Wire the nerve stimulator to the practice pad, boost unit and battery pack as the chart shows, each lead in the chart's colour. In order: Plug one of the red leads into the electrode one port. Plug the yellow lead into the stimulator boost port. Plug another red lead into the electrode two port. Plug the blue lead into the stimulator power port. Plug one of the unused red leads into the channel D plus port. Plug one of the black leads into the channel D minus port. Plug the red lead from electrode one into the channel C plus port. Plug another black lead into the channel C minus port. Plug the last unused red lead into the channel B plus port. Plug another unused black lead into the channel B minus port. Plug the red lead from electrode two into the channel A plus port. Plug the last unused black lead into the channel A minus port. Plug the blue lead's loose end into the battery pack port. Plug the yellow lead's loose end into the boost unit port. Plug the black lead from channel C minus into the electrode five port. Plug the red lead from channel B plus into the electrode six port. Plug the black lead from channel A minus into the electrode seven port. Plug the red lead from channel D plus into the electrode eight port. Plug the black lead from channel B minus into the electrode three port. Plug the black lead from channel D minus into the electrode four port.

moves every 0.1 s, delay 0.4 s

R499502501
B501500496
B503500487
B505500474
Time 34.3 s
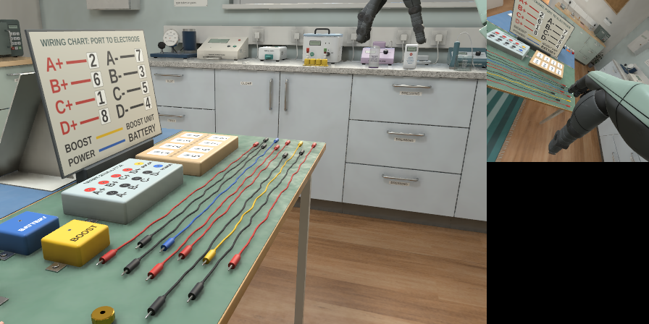C518 R587505509500600500418500557115t519487648i527625649m505626650r484626645e633514447

R499502502 B507500462
B509500452
R500502502 B510500445
B511500442
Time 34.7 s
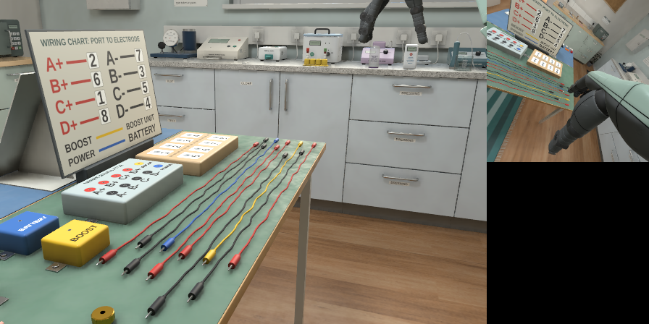C518 R591505513500600500420500561115t519487648i527625649m505626650r484626645e635514449

B512500442
B514500443
B511500452
B508500463
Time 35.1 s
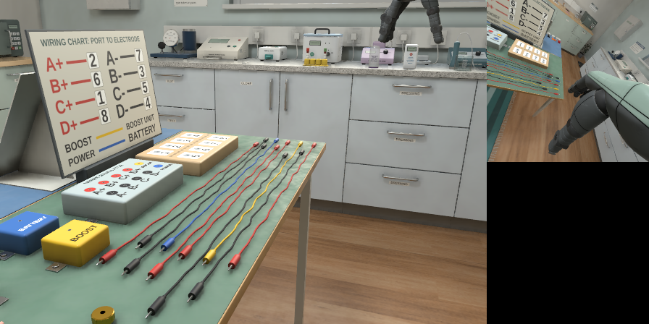C518 R608505527500600500431500572115t519487648i527625649m505626650r484626645e642514456

B506499474
R492503502 B504499487
R488504504 B504499498
B512499502
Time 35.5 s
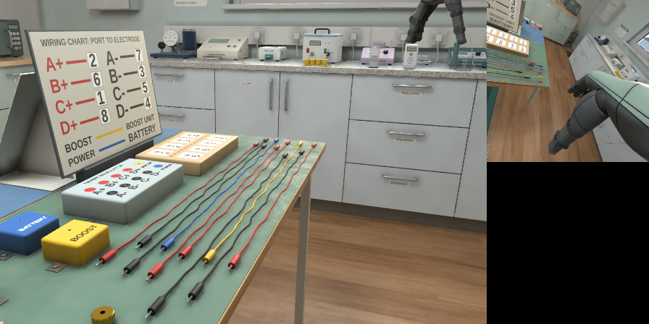C518 R631504537499600500444499583115t519487648i527625649m505626650r484626645e649515461

B524500502
B536500504
B545500502
B550499500
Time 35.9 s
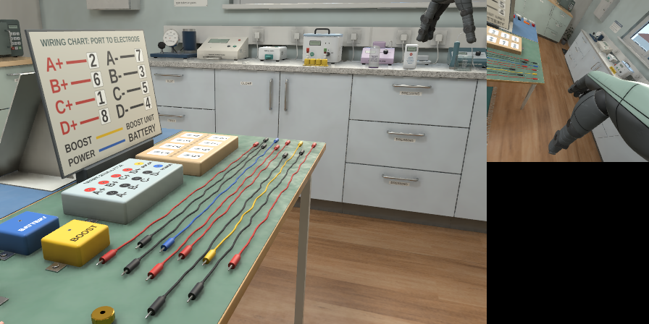C518 R631504541500600500445500584115t519487648i527625649m505626650r484626645e647515464

B552499499
B552500502
B549500502
B543499498
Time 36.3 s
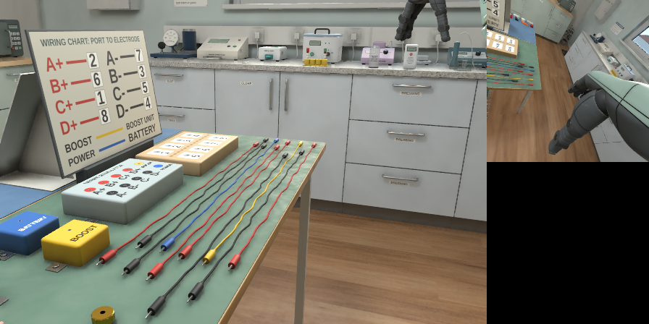C518 R617506561500600500445500583115t519487648i527625649m505626650r484626645e636515479

B532499498
B521499502
B510499503
B503499505
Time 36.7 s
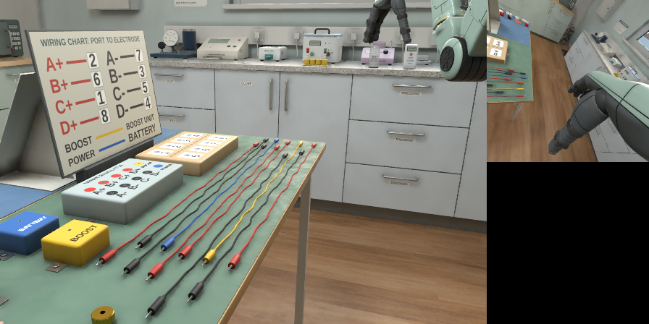C518 R605506578501600500445501583115t519487648i527625649m505626650r484626645e626516496

B501500511
B502500520
R498500498 B503500529
B504500538
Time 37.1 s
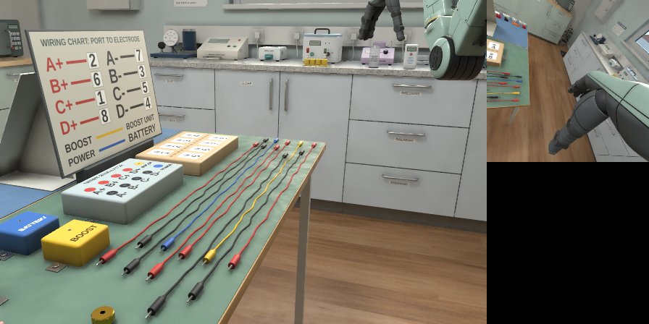C518 R601505580500600500444500583115t519487648i527625649m505626650r484626645e623516500

B505500546
R498501498 B506500553
R499500497 B506500558
B507500562
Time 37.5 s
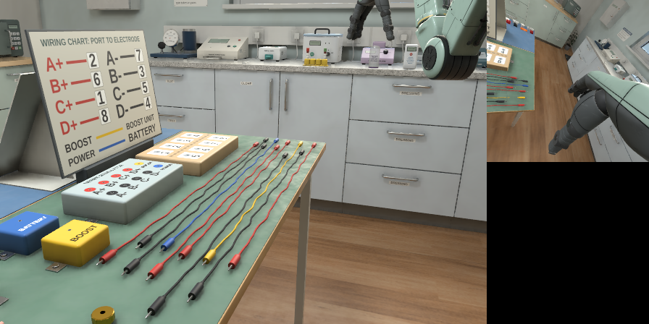C518 R589505577500600500437500578115t519487648i527625649m505626650r484626645e616516500

B507500564
B507500565
B507500565
B507500563
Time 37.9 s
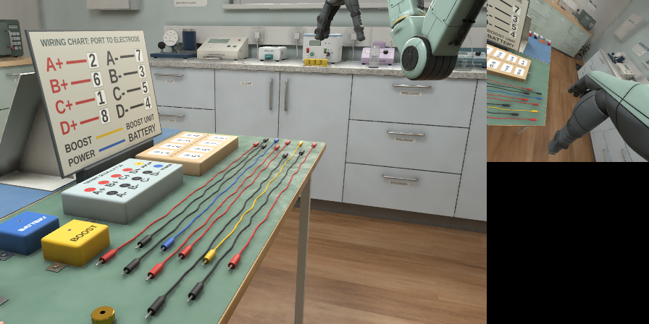C518 R563505569500600500425500566115t519487648i527625649m505626650r484626645e604516497

B507500559
B507500554
B506500548
B505500541
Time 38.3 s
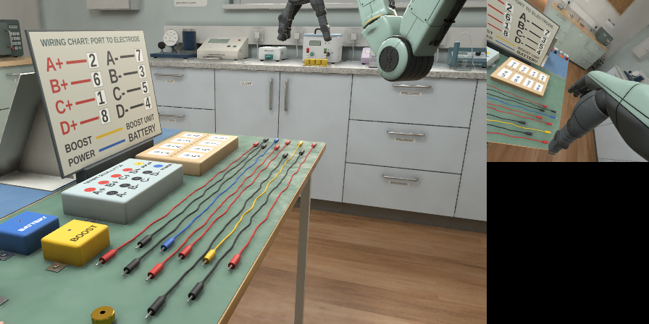C518 R534505552500600500412500548115t519487648i527625649m505626650r484626645e590516492

B503500534
B502500529
R499506513 B501500517
R498509520
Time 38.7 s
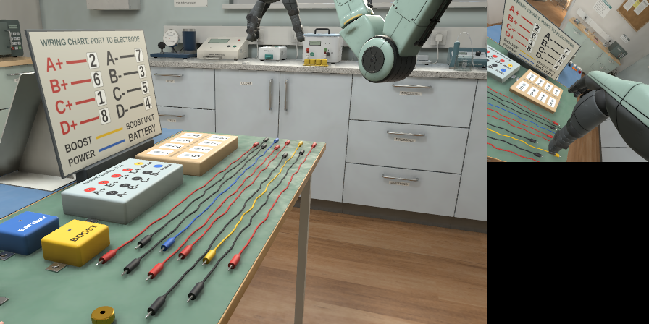C518 R518504537500600501407500536115t519487648i527625649m505626650r484626645e581516487

hold
hold
hold
hold
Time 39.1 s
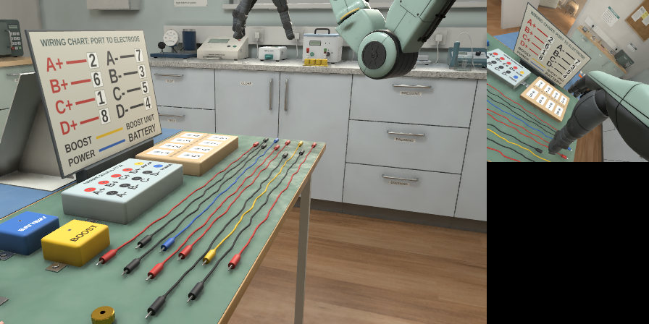C518 R513505534501600500405500531115t519487648i527625649m505626650r484626645e578515487

hold
hold
hold
hold
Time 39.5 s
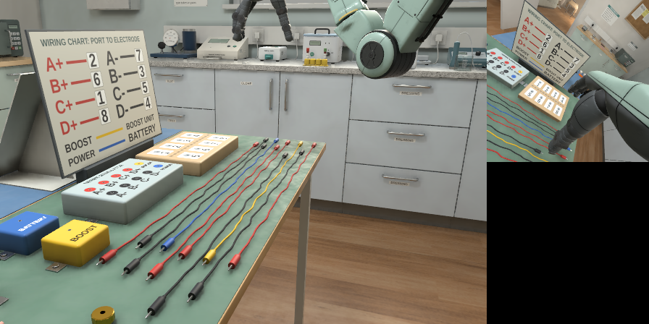C518 R513505534500600501405500532115t519487648i527625649m505626650r484626645e578515487

hold
R500502500
R500505501e498501503
R500509500e498506503
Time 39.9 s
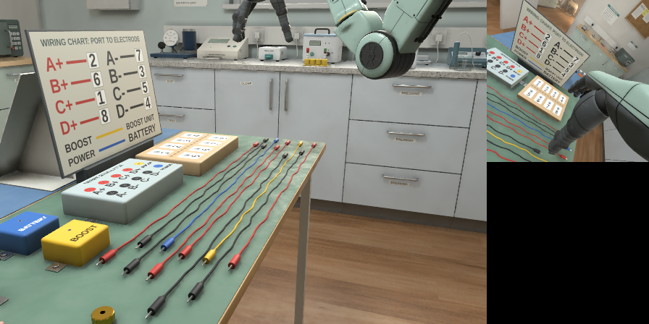C518 R513505534500600500405500532115t519487648i527625649m505626650r484626645e578515487

R500514499e497512503
R500519499e498517503
R500524500e499520502
R500528500e500521500
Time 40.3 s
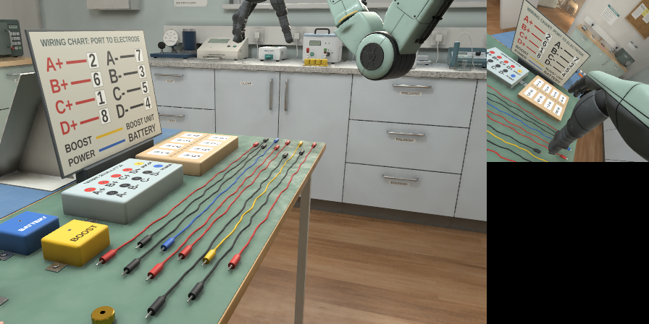C518 R513507534500600500405500532115t519487648i527625649m505626650r484626645e578517487

R500526500e499520501
R500521499e498519503
R500522499e498519502
R500521499e498519503
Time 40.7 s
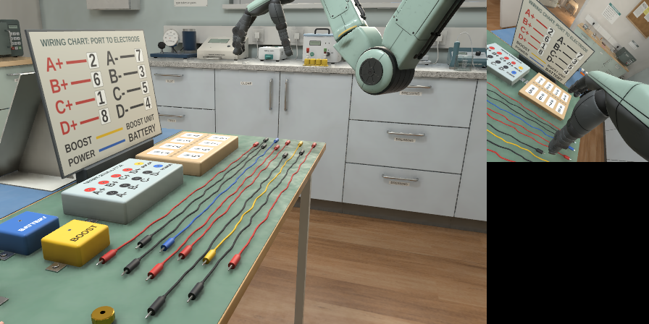C518 R513518534500600500405500532115t519487648i527625649m505626650r484626645e579526486

R500521500e497519503
R500522500e498519503
R500523500e498519502
R500522499e498519502
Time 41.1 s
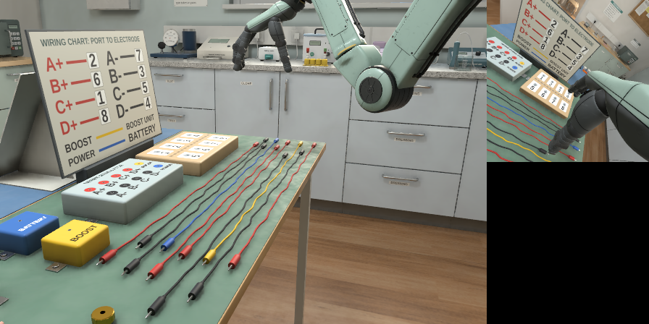C518 R513527534500600500405500532115t519487648i527625649m505626650r484626645e579535486

R500521499e498519503
R500521500e497518503
R500520500e497518504
R500522500e498519503
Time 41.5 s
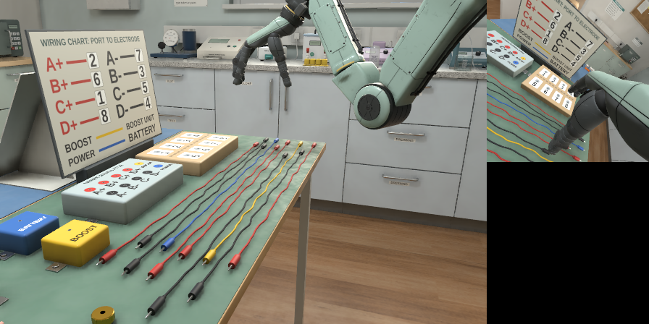C518 R513537534500600500405500532115t519487648i527625649m505626650r484626645e579545486

R500521499e498519503
R500521499e498519503
R500521500e497518503
R500518500e496517505
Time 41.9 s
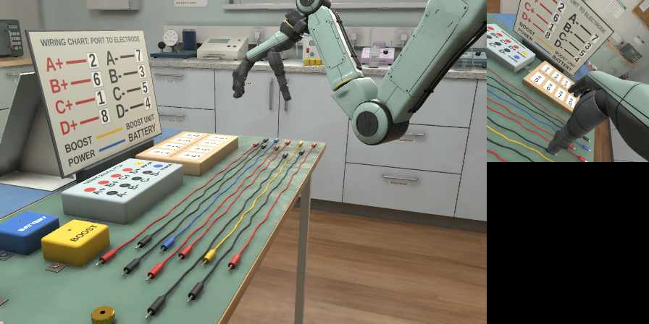C518 R513546534500600500405500532115t519487648i527625649m505626650r484626645e579554486

R500513500e495513506
R500507499e496506505
hold
hold
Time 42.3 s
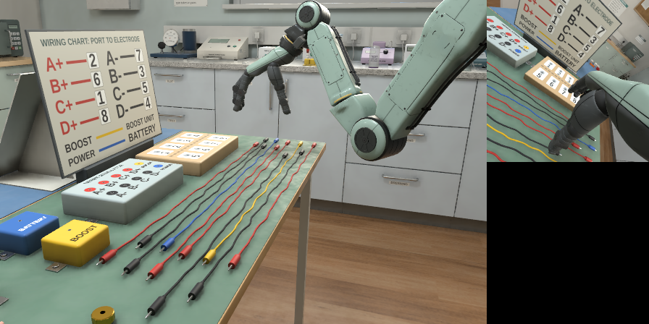C518 R513554534500600500405500532115t519487648i527625649m505626650r484626645e579563486

R500502500
hold
hold
Rm500499500
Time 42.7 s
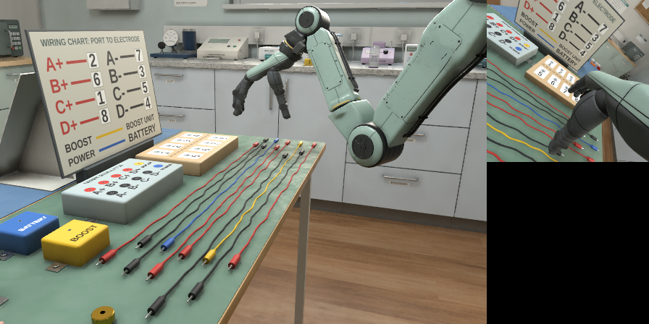C518 R513554534500600500405500532115t519487648i527625649m505626650r484626645e578565487

Ri498500500m500482500r500490501
Ri495500500m500452485r500456495
Ri493500499m502436458r502427464
Rm503451445r503440441
Rm503478459r503472448
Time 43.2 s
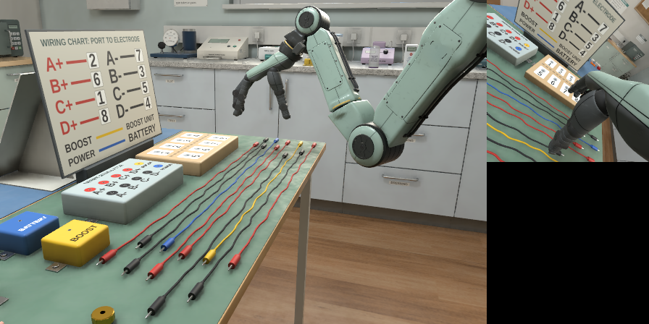C518 R513555534500600500405500532115t519487648i527625649m505620650r484624646e578565487

Rr501495474
Rm500499494r500500490
Rr500500494
hold
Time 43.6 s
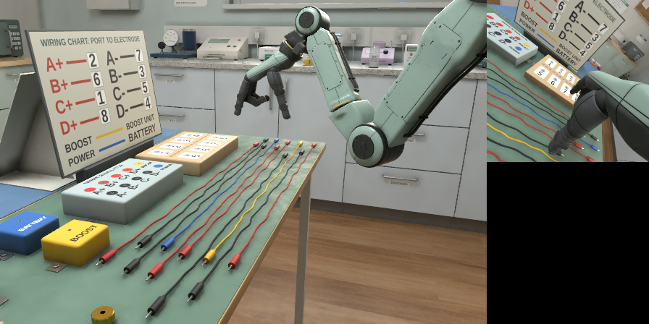C518 R513555534500600500405500532083t520487647i520625648m508553593r487548587e578565487

hold
hold
hold
hold
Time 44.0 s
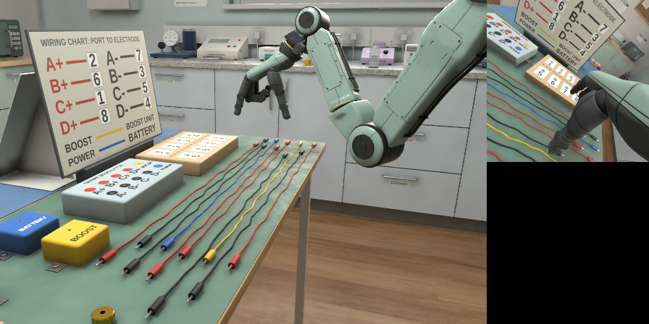C518 R513555534500600500405500532083t520487647i520625648m508553590r487548580e578565487

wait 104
R502501504502499500500t500501501i500492502
R505501509504499500500t500505501i500489502
R509502514506498499500t500508501i500487501
R511502518508498499500t500510501i500489500
R512502520509497499500t500510501i500490500
R512502521510497499500t500507499i500490497
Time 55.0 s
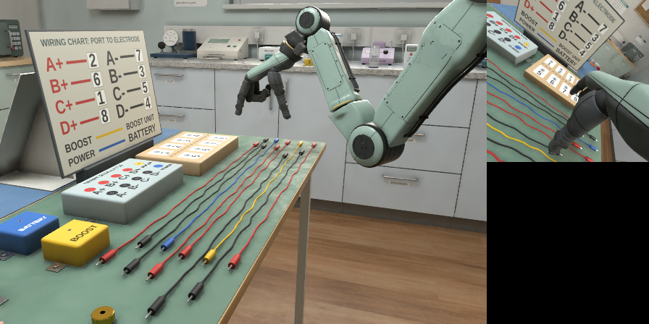C518 R515555537500600504405499531075t520489648i520616650m508553590r487548580e579565487

R512502521510497499500t500506499i500490491
R513502521509497499500t500507499i501490486
R513503521509497499500t500508499i502491484
R513503520510498499500t500509495i502491490
